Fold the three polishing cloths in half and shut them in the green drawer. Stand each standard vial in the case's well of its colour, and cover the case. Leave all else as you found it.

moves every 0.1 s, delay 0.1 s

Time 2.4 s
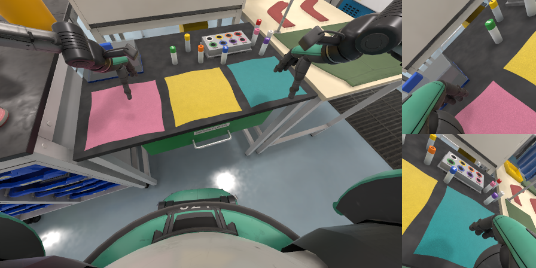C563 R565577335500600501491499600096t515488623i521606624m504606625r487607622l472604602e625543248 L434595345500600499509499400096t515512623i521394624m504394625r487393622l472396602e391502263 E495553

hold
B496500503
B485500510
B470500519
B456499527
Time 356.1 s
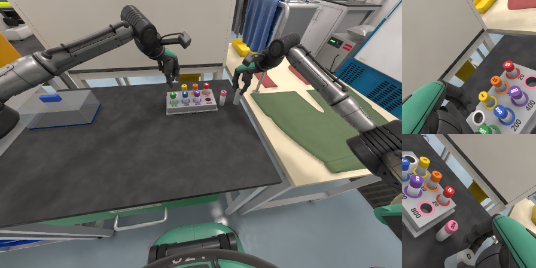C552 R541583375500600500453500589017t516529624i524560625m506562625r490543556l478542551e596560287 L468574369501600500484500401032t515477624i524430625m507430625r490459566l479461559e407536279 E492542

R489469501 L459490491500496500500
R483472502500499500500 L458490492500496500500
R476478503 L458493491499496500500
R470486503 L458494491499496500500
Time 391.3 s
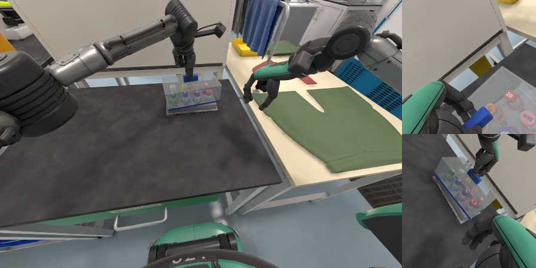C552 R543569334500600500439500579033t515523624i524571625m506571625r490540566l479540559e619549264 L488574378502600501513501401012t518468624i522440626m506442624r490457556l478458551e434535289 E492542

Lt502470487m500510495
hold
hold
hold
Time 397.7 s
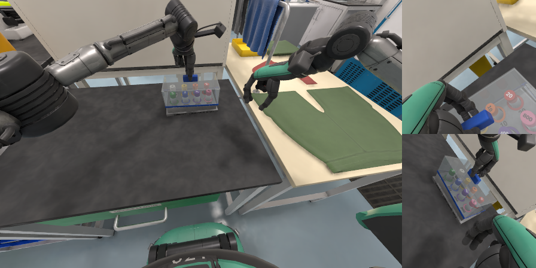C552 R543569334500600500439500579033t515523624i524571625m506571625r490540566l479540559e619549264 L488574378502600501514501401013t515469625i525442626m507440625r490457556l478458551e434535289 E492542

L500499499500498500500
L499499499
L499498500500498500500
L499498500500497500500
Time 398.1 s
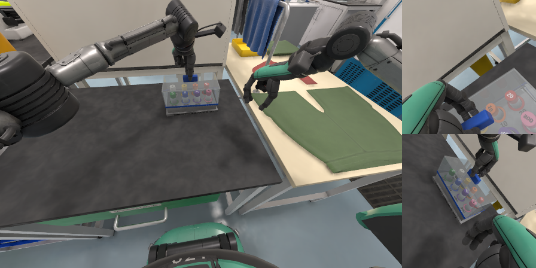C552 R543569334500600500439500579033t515523624i524571625m506571625r490540566l479540559e619549264 L488574379502600501516501401013t515469625i525442626m507440625r490457556l478458551e434535289 E492542

hold
L500499499500498501500t505482494i497511496
hold
L500498499500499500500
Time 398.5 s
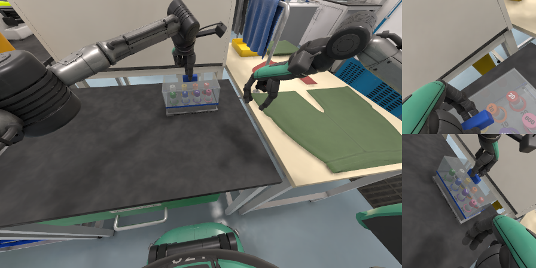C552 R543569334501600500439500579033t515523624i524571625m506571625r490540566l479540559e619549264 L488574378501600502519501402013t516469625i524441626m507441625r490457556l478458551e435535289 E492542

L499498500e500496500
hold
hold
hold
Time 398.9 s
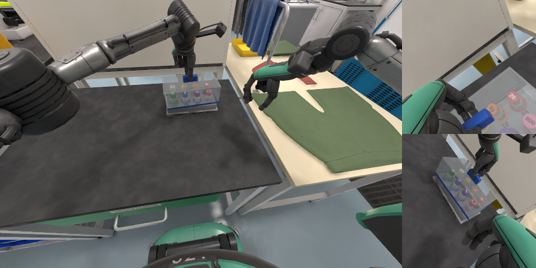C552 R543569334501600500439500579033t515523624i524571625m506571625r490540566l479540559e619549264 L488574379502600501519501402013t517469625i524441626m507441625r490457556l478458551e435534289 E492542

Lt502482494
hold
hold
L499499499
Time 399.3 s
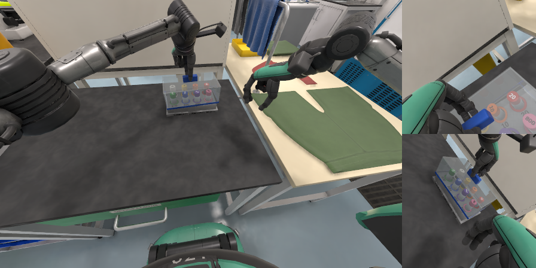C552 R543569334501600500439500579033t515523624i524571625m506571625r490540566l479540559e619549264 L488574379502600501519501402013t516469625i524441626m507441625r490457556l478458551e435534289 E492542

hold
L499500500
hold
L500500500
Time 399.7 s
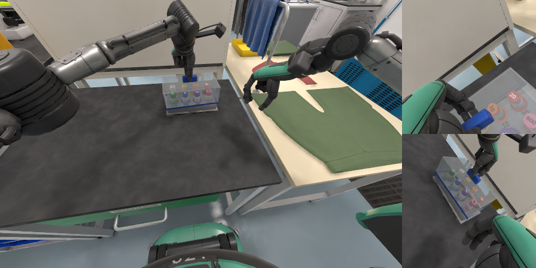C552 R543569334501600500439500579033t515523624i524571625m506571625r490540566l479540559e619549264 L487575379502600502519501402013t516469625i524441626m507441625r490457556l478458551e435535289 E492542

hold
L500500499
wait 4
Lt501482494
hold
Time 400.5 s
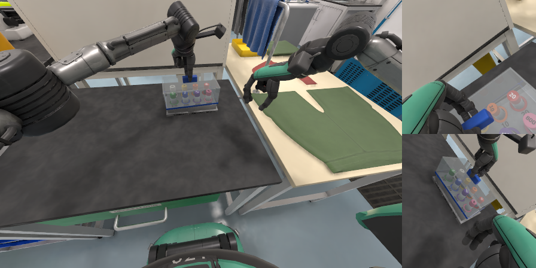C552 R543569334500600500439500579033t515523624i524571625m506571625r490540566l479540559e619549264 L487575379502600502519501402013t516469625i524441626m507441625r490457556l478458551e435535289 E492542

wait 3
L500499500500501500500
L501499500500502500500
hold
L501499499500501500500
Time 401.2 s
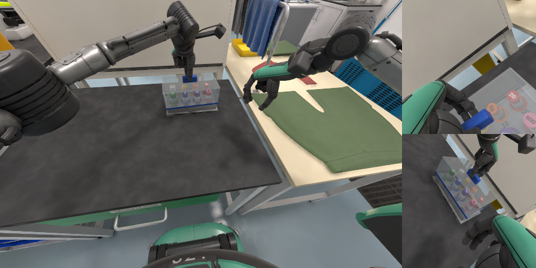C552 R543569334501600500439500579033t515523624i524571625m506571625r490540566l479540559e619549264 L487575379502600501518501402013t516469625i524441626m507441625r490457556l478458551e435535289 E492542

L501499499500502500500
hold
hold
L500499500500501500500
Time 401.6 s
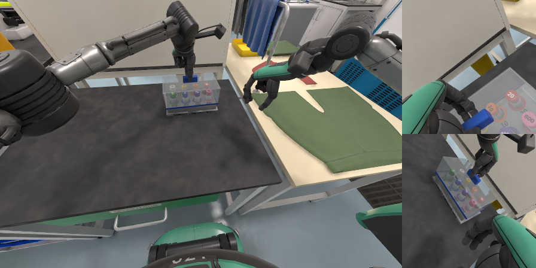C552 R543569334501600500439500579033t515523624i524571625m506571625r490540566l479540559e619549264 L488575379501600501516501401013t516469625i524441626m507441625r490457556l478458551e435535289 E492542

L500499500500502500500
hold
L500499499500502500500
hold
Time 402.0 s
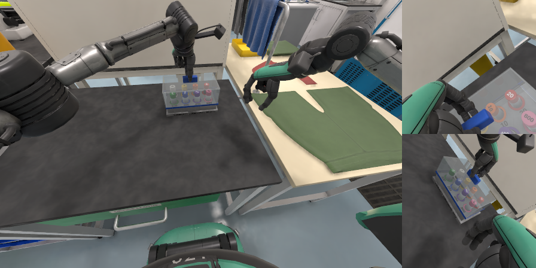C552 R543569334500600500439500579033t515523624i524571625m506571625r490540566l479540559e619549264 L488575379501600501514501401013t515469625i524441626m507441625r490457556l478458551e434535289 E492542

hold
L500498499500501499500
L500498500500502499500
hold
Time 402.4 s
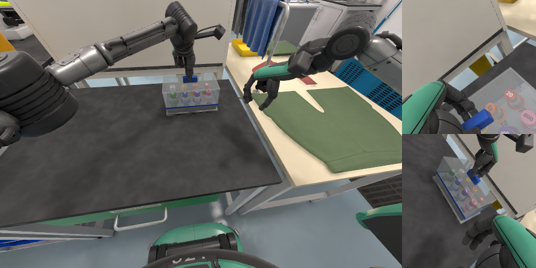C552 R543569334500600500439500579033t515523624i524571625m506571625r490540566l479540559e619549264 L488575379502600501513501401013t516469625i524441626m507441625r490457556l478458551e434535289 E492542

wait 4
L500499499
hold
L500500498
L500501498
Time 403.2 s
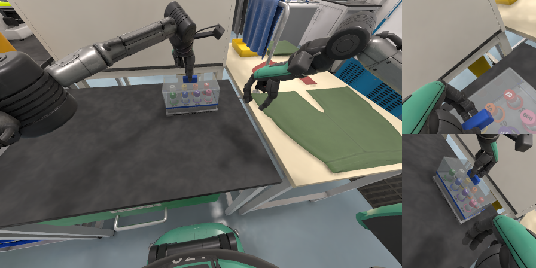C552 R543569334501600500439500579033t515523624i524571625m506571625r490540566l479540559e619549264 L488575379502600501512501401013t516469625i524441626m507441625r490457556l478458551e433536289 E492542

hold
L500501499
L500501499
L500502499
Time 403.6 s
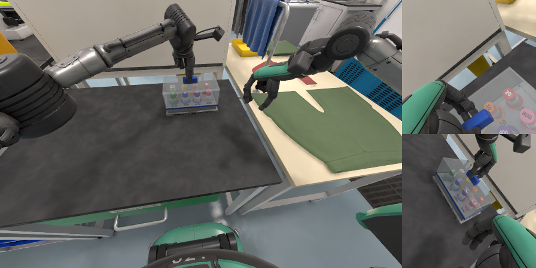C552 R543569334501600500439500579033t515523624i524571625m506571625r490540566l479540559e619549264 L488576378502600501512501401013t516469625i524441626m507441625r490457556l478458551e433536289 E492542

L500502500
L500503500
L500503500
L500504499t500482494m499505498
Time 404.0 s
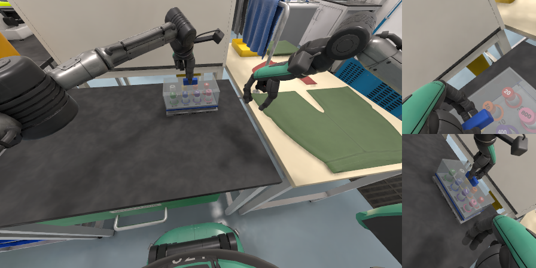C552 R543569334501600500439500579033t515523624i524571625m506571625r490540566l479540559e619549264 L488578379502600501512501401013t516469625i524441626m507441625r490457556l478458551e433537289 E492542

L500504499
L499503499
L499503499
L500503499
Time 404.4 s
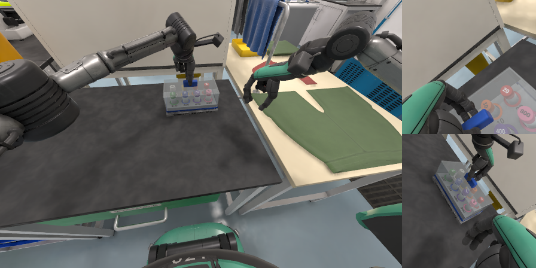C552 R543569334500600500439500579033t515523624i524571625m506571625r490540566l479540559e619549264 L488580378502600501512501401013t515469625i524441626m506441625r490457556l478458551e433538289 E492542

L500503499
L500502500
L500502500
L500502499
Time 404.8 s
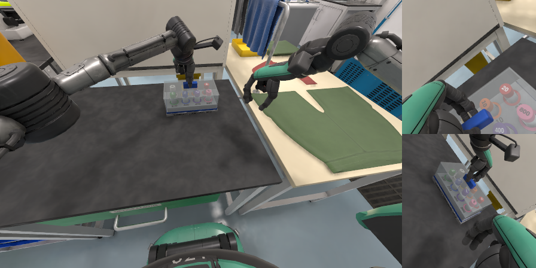C552 R543569334500600500439500579033t515523624i524571625m506571625r490540566l479540559e619549264 L488582379502600501512501401013t515469624i524441626m506441625r490457556l478458551e433539289 E492542

L500503499
L500504499
L500498499
hold
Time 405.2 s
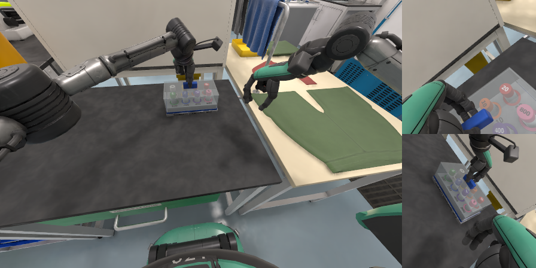C552 R543569334501600500439500579033t515523624i524571625m506571625r490540566l479540559e619549264 L488582379502600501512501401013t515469624i524441626m506441625r490457556l478458551e433539289 E492542

hold
hold
hold
hold
Rt500494500i499506500m500506500 L500500500t500491498i499506498m500503499
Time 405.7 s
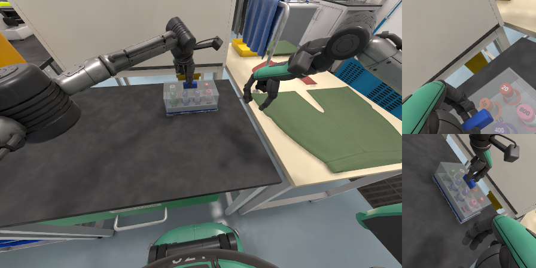C552 R543569334500600500439500579033t515523624i524571625m506571625r490540566l479540559e619549264 L488582379502600501512501401013t515469624i524441626m506441625r490457556l478458551e433539289 E492542

Rt500488500i499512500m500511500 Lt500499500i500500501m500501500
Rt500484500i500516500m500516500 Lt500501500i500499500m500499500
Rt500486500i500513500m500513500 Lt500501500i500498500m500498500
L500500499t500502499i500498499m500497499
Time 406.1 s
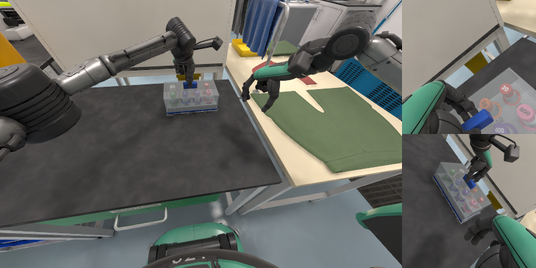C552 R543569334500600500439500579063t515508624i524586626m506586625r490540566l479540559e619549264 L488582379502600501512501401017t515471625i524439627m506440625r490457556l478458551e433539289 E492542

Lt500502500i500497500m500497500
Lt500507499i500490499m500492500r500502503l500501503
Lt500508500i500489499m500490500r500501503
Lt500506500i500492499m500492500r500502506l501502506
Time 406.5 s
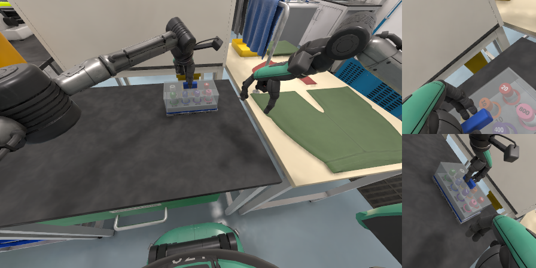C552 R543569334500600500439500579070t515504624i524589625m506589625r490540566l479540559e619549264 L488582378502600501512501401030t515476624i524431626m506432625r490458558l478459553e433539289 E492542

Ll501501504
Ll500500503
Lr500500502l500500502
Lt500499500r500500502
Lr500500502
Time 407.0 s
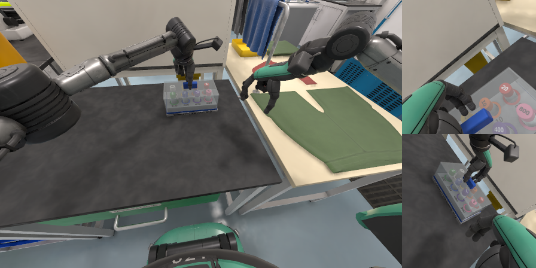C552 R543569334500600500439500579070t515504624i524589625m506589625r490540566l479540559e619549264 L488582378502600501512501401036t515479624i524428625m506428625r490459564l478460558e433539289 E492542

Lr500500502l501500501
hold
Ll501500501
Lr500501501
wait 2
L500496500
L500490500
L500481499
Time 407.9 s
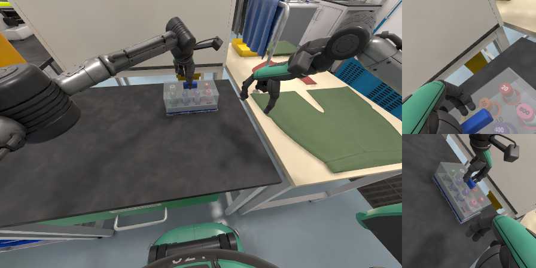C552 R543569334501600500439500579070t515504624i524589625m506589625r490540566l479540559e619549264 L488580379502600501512501401036t515478624i524428625m506428625r490460566l479460559e433538289 E492542

L499474496500501501500
L494472490
L487474481500502502500
L482479473499502502500t500506500i500495500m500494500
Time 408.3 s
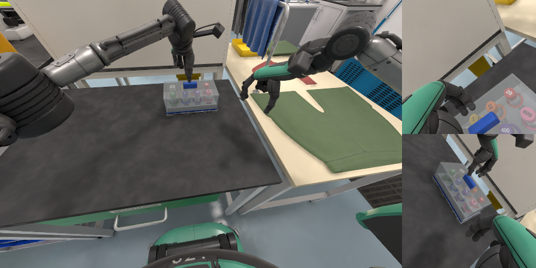C552 R543569334500600500439500579070t515504624i524589625m506589625r490540566l479540559e619549264 L485570374501600502510501401036t515478624i524427625m506428625r490460566l479460559e428534288 E492542

L479486469499502501500t500511500i500489500m500488500e465494490
L477491468499502500500t500516500i500484500m500484500e461496486
L475494467499502500500
L474497467499502500500
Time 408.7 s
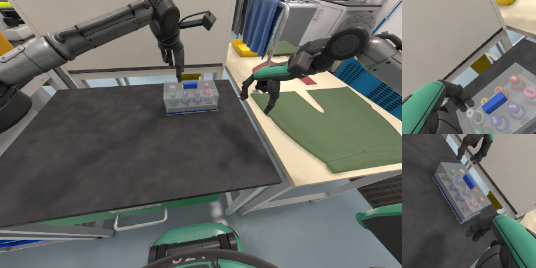C552 R543569334500600500439500579070t515504624i524589625m506589625r490540566l479540559e619549264 L476565361500600501507501400065t515493625i524413625m506413625r490460566l479460559e413533282 E492542

L474497468499502500500t500503500
L474497469499502500500
L473497469
L473498469499502500500
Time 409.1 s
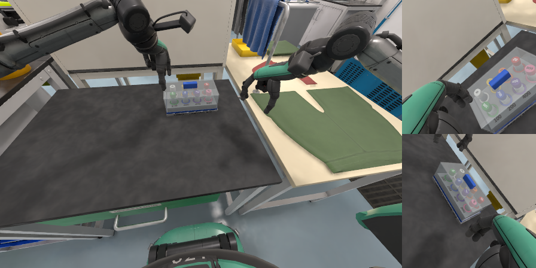C552 R543569334500600500439500579070t515504624i524589625m506589625r490540566l479540559e619549264 L467564350500600501505501400070t515496625i524411625m506411625r490460566l479460559e399534274 E492542

L472499469
L472500470499502501500e473499472
L472499470e473498469
L471499471e474499467
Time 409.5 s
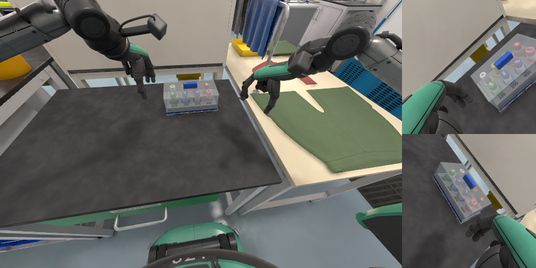C552 R543570334500600500439500579070t515504624i524589625m506589625r490540566l479540559e619549264 L454563336499600501502501400070t515496625i524411625m506411625r490460566l479460559e387535262 E492542

L471499471499501500500
L472499473500502500500
L474499475
L478500479499501500500
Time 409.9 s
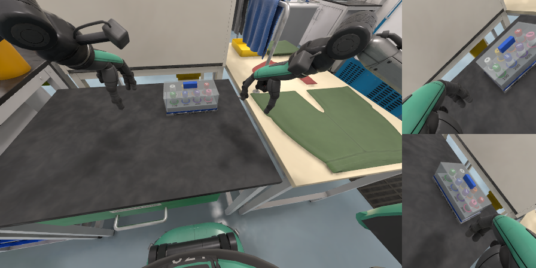C552 R543569334500600500439500579070t515504624i524589625m506589625r490540566l479540559e619549264 L442563324500600501500501400070t515496625i524411625m506411625r490460566l479460559e378535246 E492542

L484500484
L490500491
hold
L499500499
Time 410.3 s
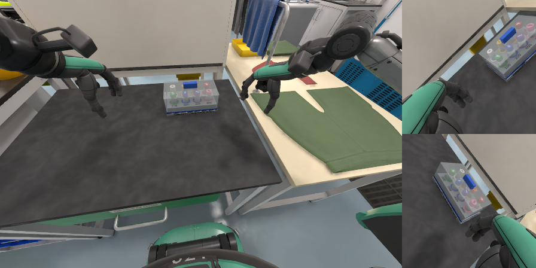C552 R543569334500600500439500579070t515504624i524589625m506589625r490540566l479540559e619549264 L438563320500600501500501400070t515496625i524411625m506411625r490460566l479460559e375535240 E492542

hold
hold
hold
hold
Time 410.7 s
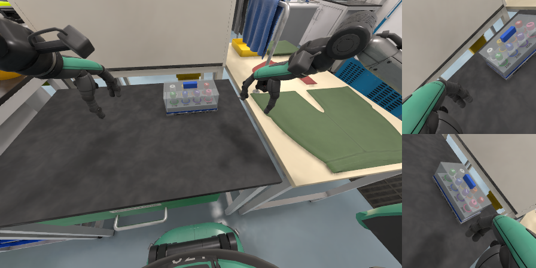C552 R543569334501600500439500579070t515504624i524589625m506589625r490540566l479540559e619549264 L438563320500600500500500400070t515496625i524411625m506411625r490460566l479460559e375535240 E492542

hold
hold
hold
hold
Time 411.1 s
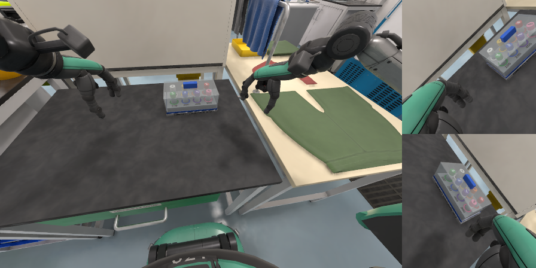C552 R543569334501600500439500579070t515504624i524589625m506589625r490540566l479540559e619549264 L438563320500600500500500400070t515496625i524411625m506411625r490460566l479460559e375535240 E492542

done
